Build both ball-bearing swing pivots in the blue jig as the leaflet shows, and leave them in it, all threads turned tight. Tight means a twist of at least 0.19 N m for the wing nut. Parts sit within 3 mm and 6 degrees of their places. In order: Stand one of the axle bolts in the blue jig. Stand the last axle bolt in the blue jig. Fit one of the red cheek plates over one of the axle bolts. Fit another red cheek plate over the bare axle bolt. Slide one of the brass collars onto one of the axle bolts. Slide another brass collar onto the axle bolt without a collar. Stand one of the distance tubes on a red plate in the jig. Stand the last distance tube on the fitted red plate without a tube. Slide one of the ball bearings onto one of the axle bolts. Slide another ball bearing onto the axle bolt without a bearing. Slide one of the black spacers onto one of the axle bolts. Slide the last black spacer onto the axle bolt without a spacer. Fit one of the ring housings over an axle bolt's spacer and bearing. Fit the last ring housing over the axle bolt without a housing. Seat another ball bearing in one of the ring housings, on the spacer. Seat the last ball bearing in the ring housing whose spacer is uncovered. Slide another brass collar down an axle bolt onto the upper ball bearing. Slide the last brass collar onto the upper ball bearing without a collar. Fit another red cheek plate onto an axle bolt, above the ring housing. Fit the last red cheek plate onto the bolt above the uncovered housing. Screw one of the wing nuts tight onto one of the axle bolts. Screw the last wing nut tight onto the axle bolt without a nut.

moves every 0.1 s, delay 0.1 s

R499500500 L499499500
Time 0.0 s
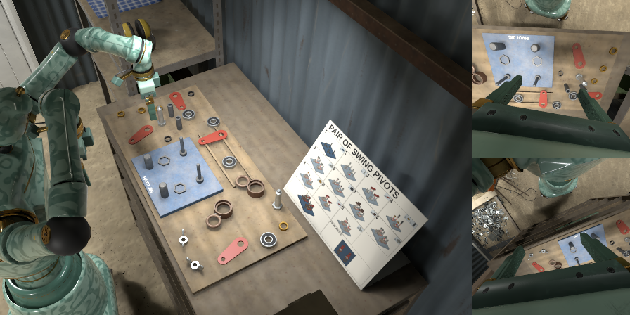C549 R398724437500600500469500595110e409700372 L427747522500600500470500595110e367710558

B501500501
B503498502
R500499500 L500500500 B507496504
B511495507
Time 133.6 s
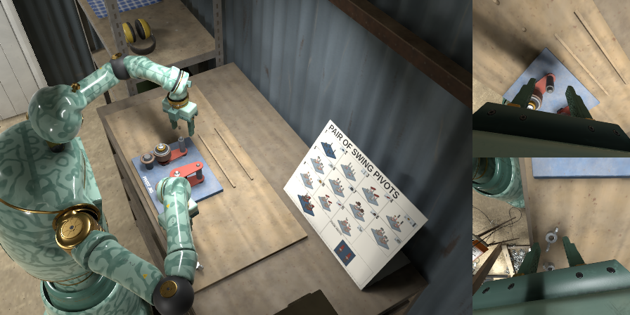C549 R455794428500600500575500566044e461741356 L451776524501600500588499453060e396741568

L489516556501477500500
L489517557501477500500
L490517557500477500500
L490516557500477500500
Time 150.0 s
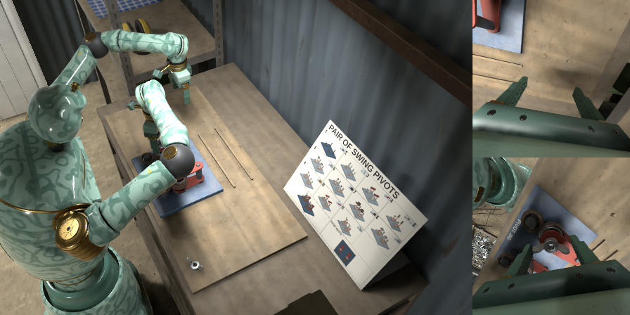C549 R432778508500600500510501600074e458722440 L447772564500600500453500588090e376725576

R499500499500447500500
R499499500500447500500e500499499
R500499500500451500500
R500500500500460500500
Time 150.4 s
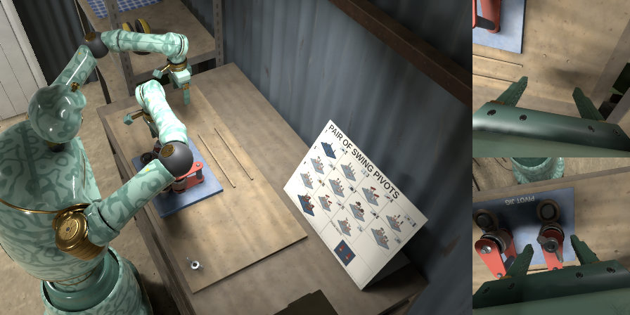C549 R432778508500600500436500577074e458720440 L447772564500600500453500588090e376725576

R500500499500474500500
R499499499500489500500
R499499500500497500460
R499499500500500500460
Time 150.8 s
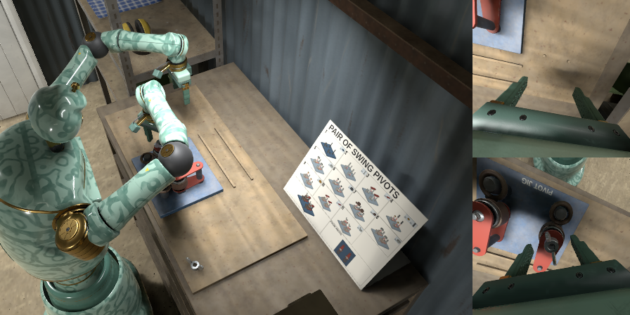C549 R432778508500600500411500545074e458719439 L447772564500600500453500588090e376725576

R500500500500501500460
R500500499500500500466
R499500499500500500500
hold
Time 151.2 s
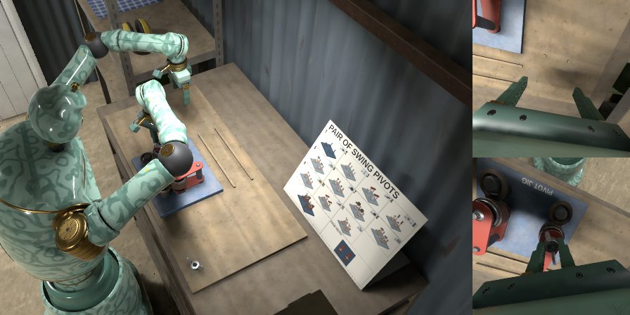C549 R432778508500600500411500545025e458719439 L447772564500600500453500588090e376725576

R499500499500508500500
R499500500500521500500
R499500500500535500500
R499500499500546500500
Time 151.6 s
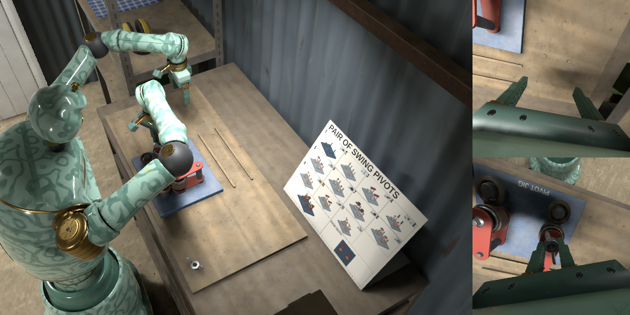C549 R432778508500600500418500557025e458720439 L447772564500600500453500588090e376725576

R499500499500553500500
R499500500500555500500
R499500500500555500500e503508500
R499500500500556500500
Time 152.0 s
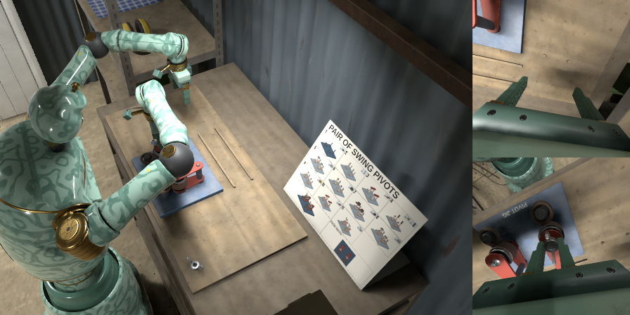C549 R432778508500600500479500598025e458721440 L447772564500600500453500588090e376725576

R499500500500556500500
R499500500500555500500
R499500500501555500500
R500500500501556500500
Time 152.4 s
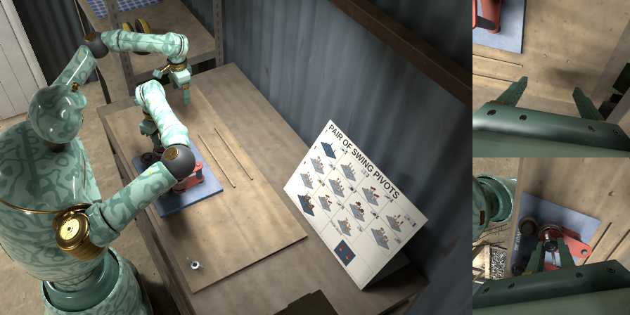C549 R432778508500600500557500582025e459723440 L447772564500600500453500588090e376725576

R500500500500556500500
R500500500500556500500e503510501
R499500500500556500500
R500500500500556500500
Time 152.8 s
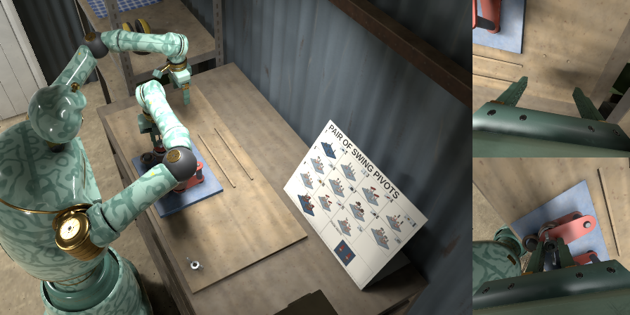C549 R432778507500600500599500513025e460726440 L447772564500600500453500588090e376725576

R500500501500555500500
R500500501500555500500
R500500500500556500500e502512502
R500500500500556499500
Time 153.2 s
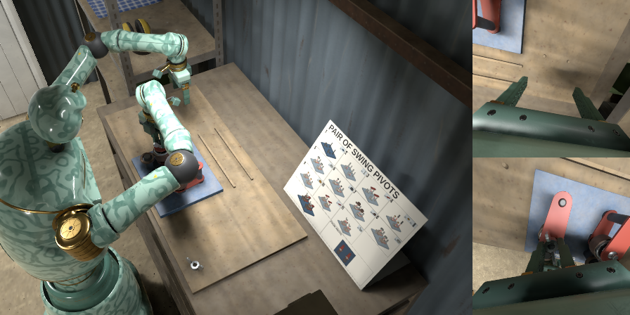C549 R432778508499600500577500436025e461730441 L447771564500600500453500588090e376725576

R500500500500556499500
R500500500500556500500
R500500500500556500500
R500500500500556500500e501514503
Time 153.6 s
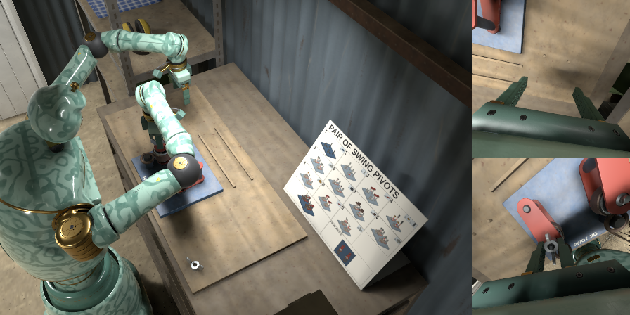C549 R432778508499600500504500400025e461735442 L447772564500600500453500588090e376725576

R500500500500556500500
R500500500500555500500
R500500499500556500500
R500500499500556500500
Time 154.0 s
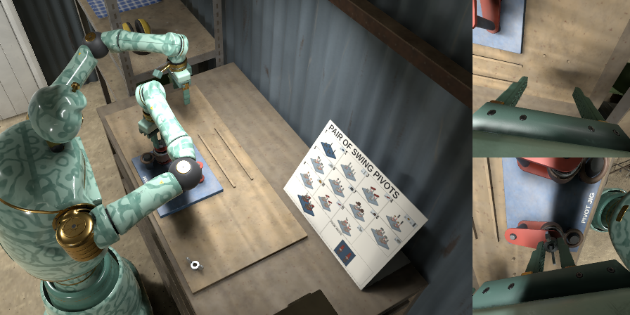C549 R432778508500600500429500430025e461740443 L447772564500600500453500588090e376725576

R500500499500550500500
R500500500500541500500e498512504
R500500499500528500500
R499500499500513500500
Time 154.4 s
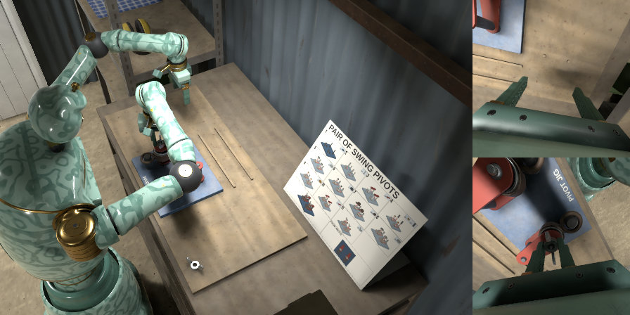C549 R432778508500600500400500495025e461745444 L447772564500600500453500588090e376725576

hold
hold
hold
R500500499500500500540
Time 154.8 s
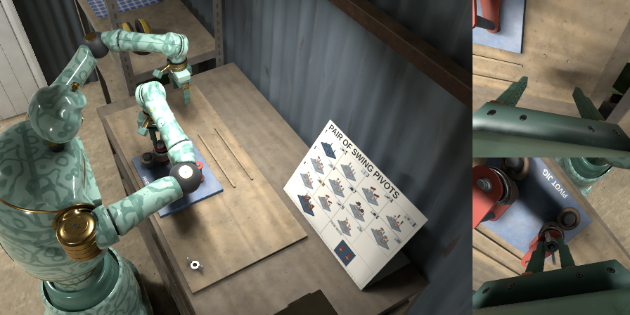C549 R432778508500600500400500507025e461746445 L447772564500600500453500588090e376725576

R500500499500500500540
R499499500500500500532
R499499500
hold
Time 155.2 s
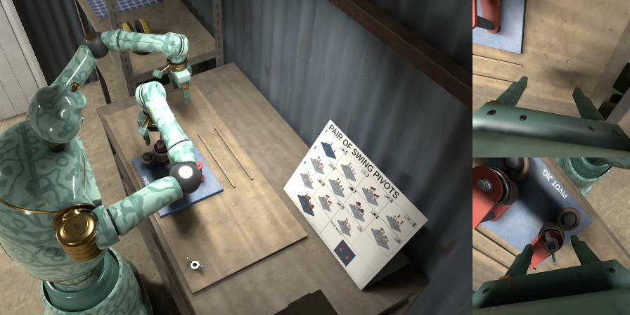C549 R432778508500600500400500507074e461746445 L447772564500600500453500588090e376725576

hold
R500499500500493500500
R500499500500481500500
R499500499500467500500
R499500499500455500500
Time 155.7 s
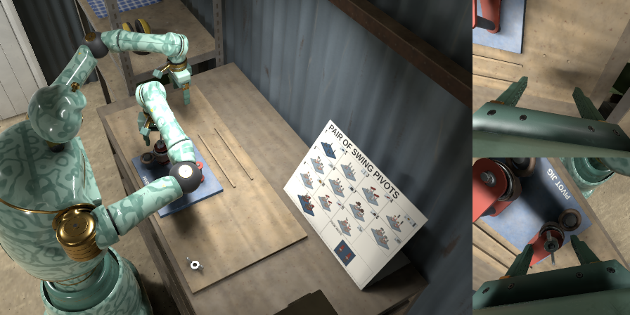C549 R432778508500600500400500494074e461745445 L447772564500600500453500588090e376725576

R499499500500449500500
R500499500500447500500
R500499499500446500500e501491497
R500499499500447500500
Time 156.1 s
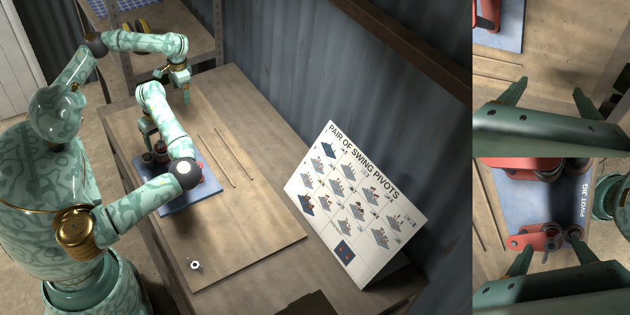C549 R432778508500600500429500430074e461739443 L447772564500600500453500588090e376725576

R500500500500447500500
R499500500500446500500
R499499500500446500500
R500499499500447500500
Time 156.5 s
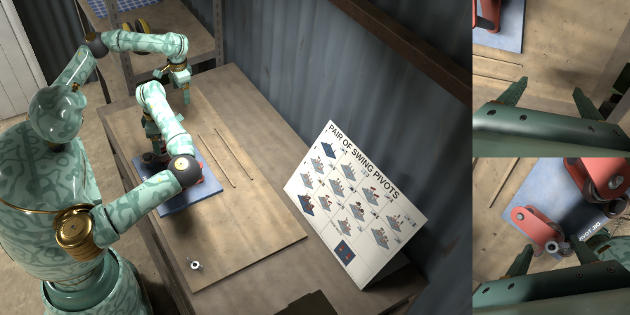C549 R432778508500600500501500400074e461735442 L447772564500600500453500588090e376725576

R500499499500447500500
R499499500501447501500
R499499500500447501500e499495499
R500500500500446500500
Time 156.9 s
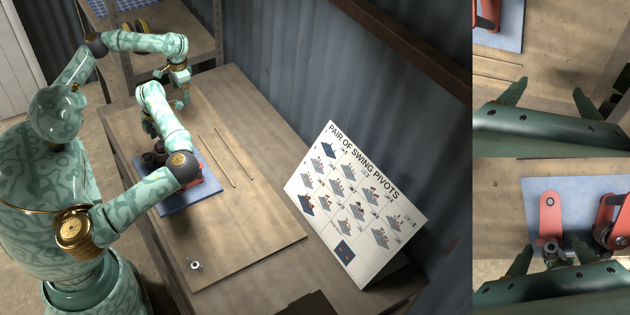C549 R432778508500600500572500431074e461730441 L447772564500600500453500588090e376725576

R499500500500446500500
R499499499500447500500
R499499499500447500500
R500499500501447500500
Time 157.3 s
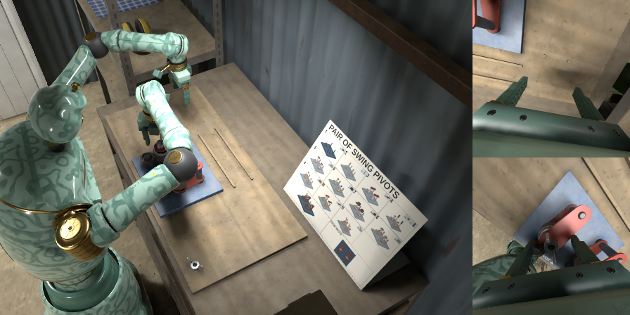C549 R432778508500600499600500503074e460727441 L447772564500600500453500588090e376725576

R500500500500447500500
R500500499500447500500e499497500
R499499500500447501500
R499499500500446501500
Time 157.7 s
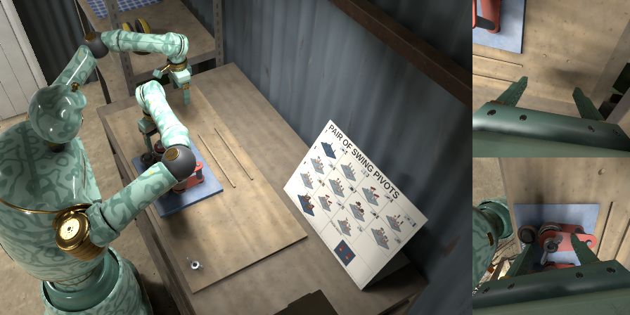C549 R432779508500600500568500574074e459724440 L447772564500600500453500588090e376725576

R500499499500446500500
R499499499500447500500
R499500499500447500500
R500500500500446500500
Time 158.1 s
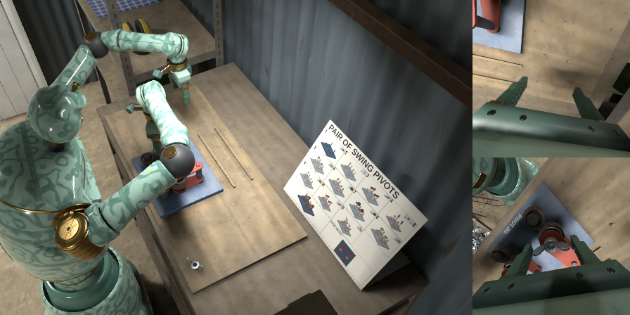C549 R432778508499600500494500600074e458721440 L447772564500600500453500588090e376725576

R500499500500452500500
R499499500500461500500
R499499500500474500500
R499499499500488500500
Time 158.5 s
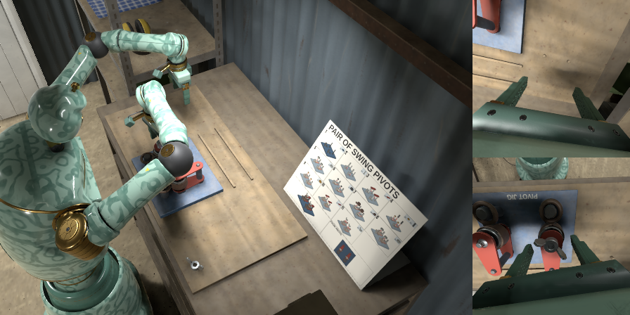C549 R432778508500600500431500572074e458719440 L447772564500600500453500588090e376725576

R500500499500497500460
R500500500500500500460
R500500500500501500460
R499499500500500500460
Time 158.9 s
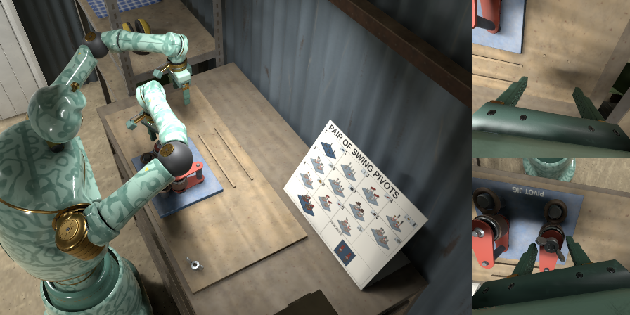C549 R432779508499600500423500564042e457719439 L447772564500600500453500588090e376725576

R499499499500500500467
hold
R499499499500507500500e502503499
R499499499500519500500
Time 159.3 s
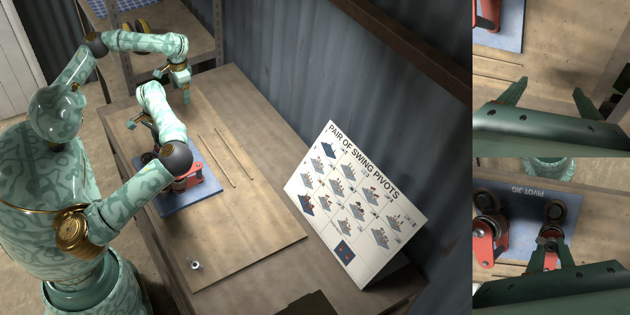C549 R432779508499600500424500565025e458719439 L447772564500600500453500588090e376725576

R499499500500533500500
R499499500500545500500
R499499500500552500500
R499499500500554500500
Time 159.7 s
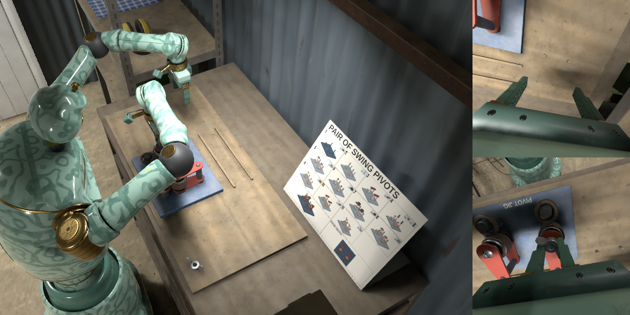C549 R432779508500600500460500591025e458721440 L447772564500600500453500588090e376725576

R499499500500553500500e502506501
R499499500500553500500
R499499500500554500500
R499499500500554500500
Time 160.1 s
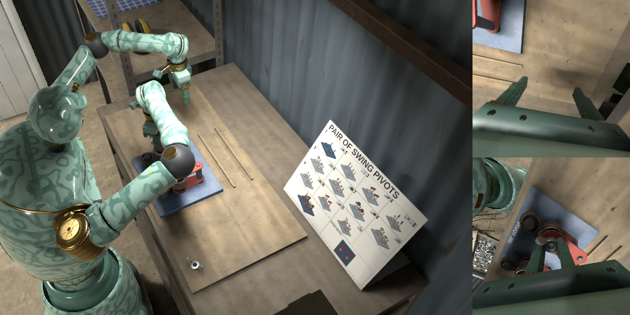C549 R432779508500600500537501593025e459723440 L447772564500600500453500588090e376725576

R499499500501554500500e504509499
R499499500501554500500
R499499500500554500500
R499499500500553500500
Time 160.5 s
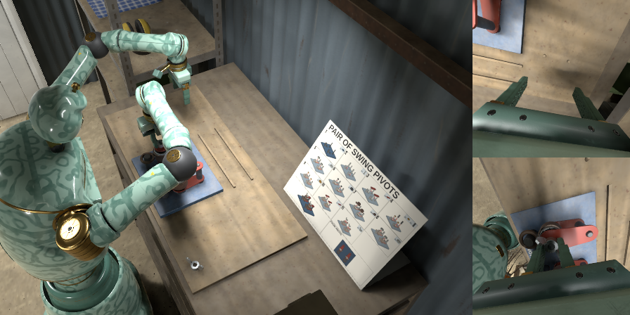C549 R432779508500600500593500537025e460726440 L447772564500600500453500588090e376725576

R500499500500554500500
R500499500501554500500
R500499500500554500500e502512503
R500499500500554500500
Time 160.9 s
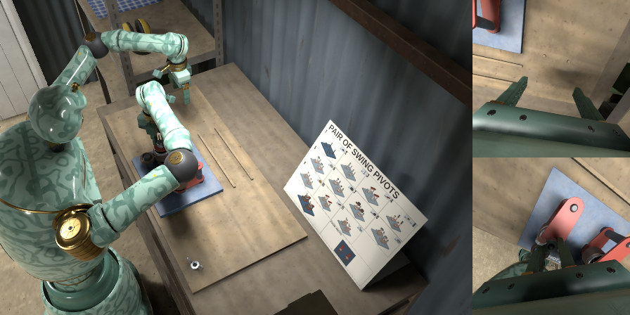C549 R432779508500600500592500460025e460728441 L447772564500600500453500588090e376725576

R500499500500554500500
R500499500500553500500
R500499500500554500500
R500499500500554500500
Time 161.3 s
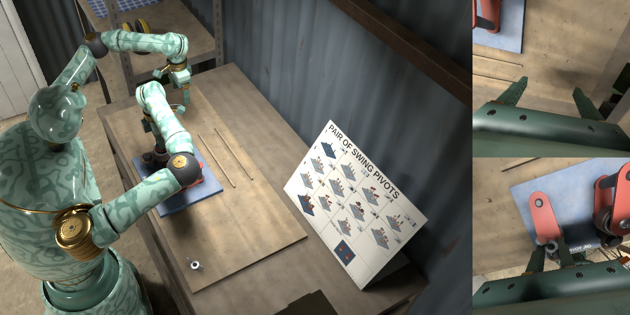C549 R432779508499600500535500406025e461733442 L447772564500600500453500588090e376725576

R500499500500554500500
R500499500500553499500
R500499500500554499500e500514503
R500499500501554500500
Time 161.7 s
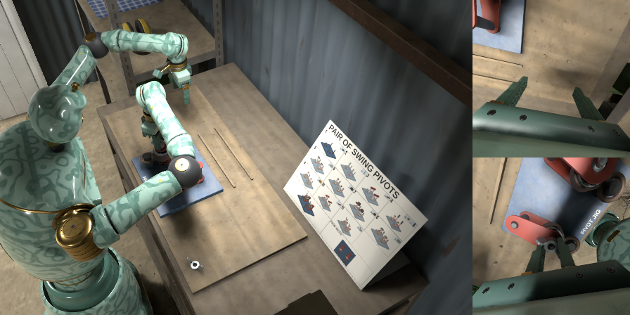C549 R432779508500600500457500410025e461737443 L447772564500600500453500588090e376725576

R500499500501553500500
R500499500500553500500
R500499500500549500500
R499499499500540500500
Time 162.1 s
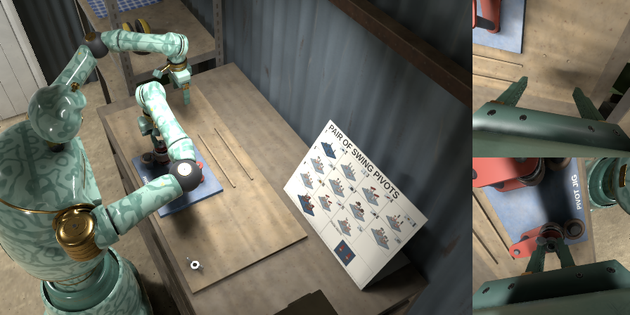C549 R432779508500600500405500468025e461743444 L447772564500600500453500588090e376725576

R499499499501526500500
R499499499500512500500
R499499500500503500500
hold
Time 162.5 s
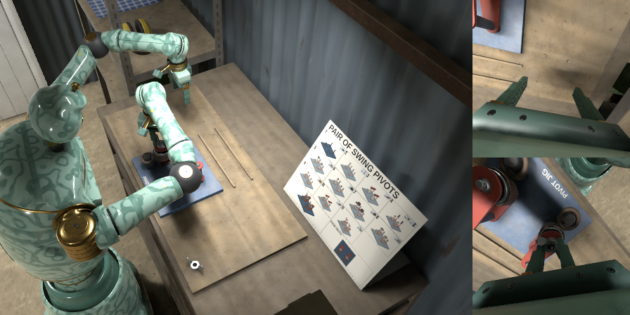C549 R432779508500600500400500509025e461745445 L447772564500600500453500588090e376725576

hold
R499499499500500500540
R499499499500500500540
R500499499500499500540
R500499500500499500511
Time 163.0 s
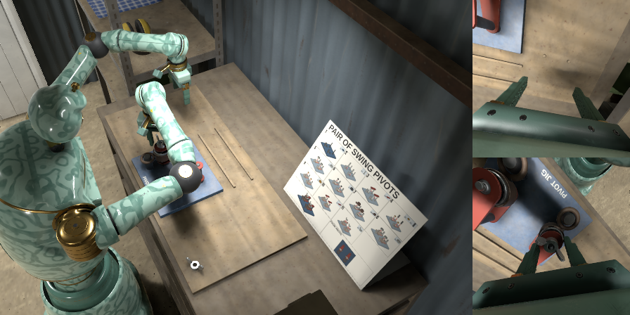C549 R432779508500600500400500509063e461745445 L447772564500600500453500588090e376725576

hold
hold
R499500499500494500500
R500500499500482500500
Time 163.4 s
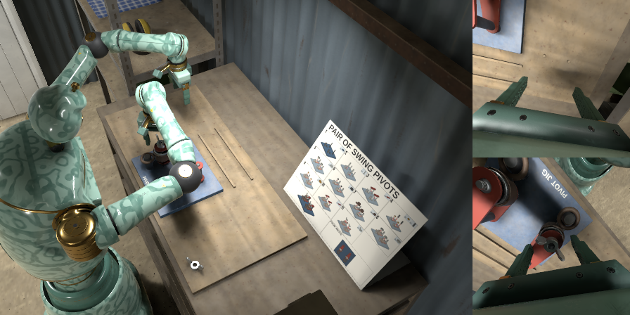C549 R432778508500600500400500509074e461745445 L447772564500600500453500588090e376725576

R500500499500468500500
R499499500500456500500
R499499500500449500500
R499499500500447501500e501491497
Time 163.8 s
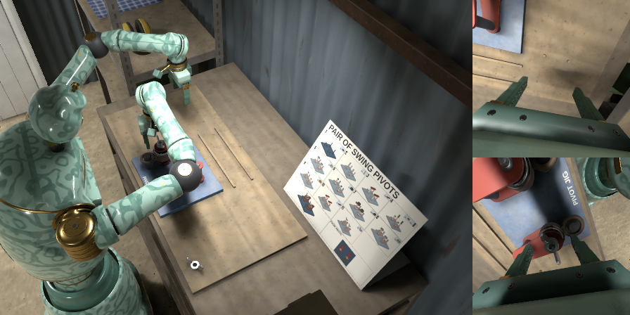C549 R432779508500600500406500465074e461742444 L447772564500600500453500588090e376725576

R500499499500447500500
R500499499500448500500
R500499500500448500500
R500499500500447500500
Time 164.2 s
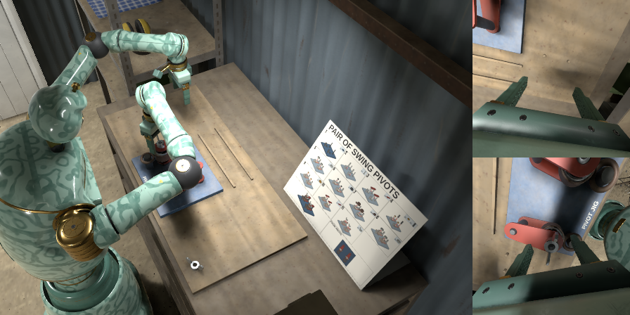C549 R432779508500600500458500409074e461737443 L447772564500600500453500588090e376725576

R500500500500447500500
R499500499500447500500e500495498
R499499499500447501500
R499499500500447501500
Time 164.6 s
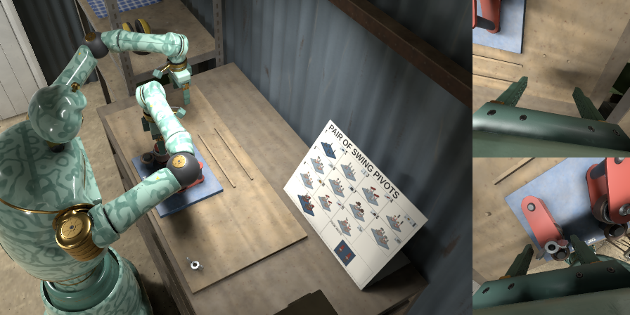C549 R432779508500600500535500406074e461733442 L447772564500600500453500588090e376725576

R500499500501448500500
R500499500501448500500
R500499499500447500500
R499500499500447500500
